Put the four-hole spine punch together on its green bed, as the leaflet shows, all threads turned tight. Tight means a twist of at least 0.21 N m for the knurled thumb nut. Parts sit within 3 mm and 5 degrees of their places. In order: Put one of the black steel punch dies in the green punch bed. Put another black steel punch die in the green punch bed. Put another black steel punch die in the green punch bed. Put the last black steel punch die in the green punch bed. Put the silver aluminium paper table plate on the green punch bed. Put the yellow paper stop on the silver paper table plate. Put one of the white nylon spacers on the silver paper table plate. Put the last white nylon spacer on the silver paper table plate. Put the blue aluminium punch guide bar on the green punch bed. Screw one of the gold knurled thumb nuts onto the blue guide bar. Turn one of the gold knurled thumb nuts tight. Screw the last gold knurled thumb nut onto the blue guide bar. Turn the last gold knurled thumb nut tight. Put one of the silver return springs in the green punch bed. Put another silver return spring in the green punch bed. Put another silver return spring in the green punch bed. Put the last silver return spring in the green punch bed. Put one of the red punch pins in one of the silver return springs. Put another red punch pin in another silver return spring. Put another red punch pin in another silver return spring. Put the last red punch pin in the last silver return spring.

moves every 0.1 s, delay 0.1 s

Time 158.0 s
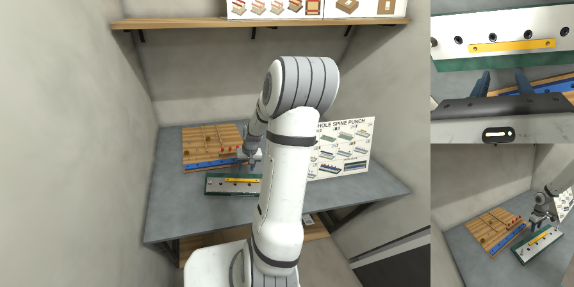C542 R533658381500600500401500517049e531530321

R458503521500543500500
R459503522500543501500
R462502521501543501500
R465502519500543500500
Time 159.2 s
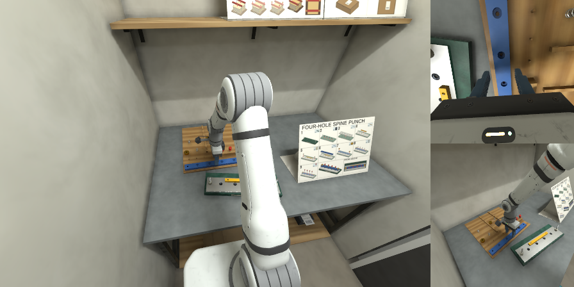C542 R499663398500600500481500598049e515540334

hold
hold
R501505500
R501511501
R501513501
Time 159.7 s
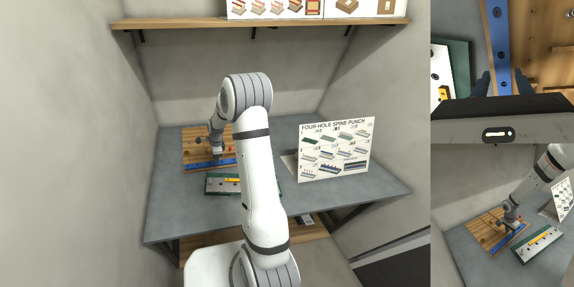C542 R499665398500600500481500598049e515541335

R500512501
R500511500
R500509500
hold
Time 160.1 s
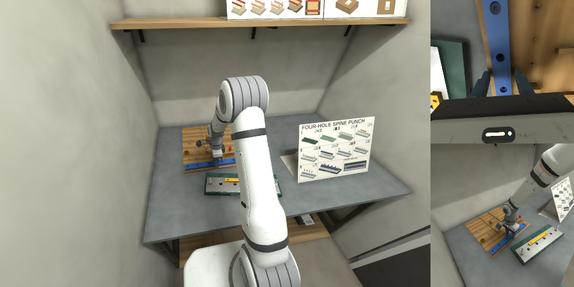C542 R499670399500600500481500598049e515543338

R500501500
R500500500500500500474
hold
hold
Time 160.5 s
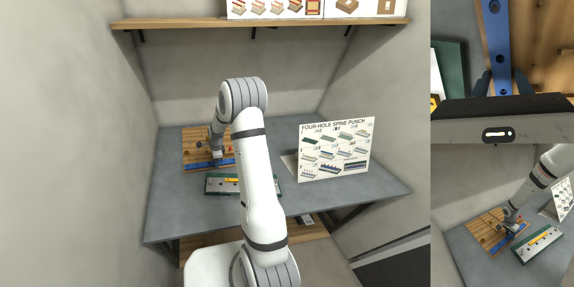C542 R499671399500600500481500598046e515543338

hold
hold
hold
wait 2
R500487500
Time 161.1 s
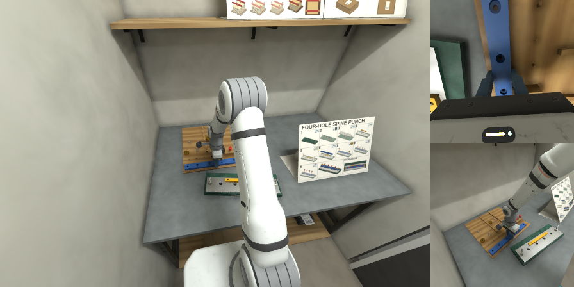C542 R499671399500600500481500598034e515543338

R501474499
R505465492501501500500
R510464484500503500500
R518468472500506500500
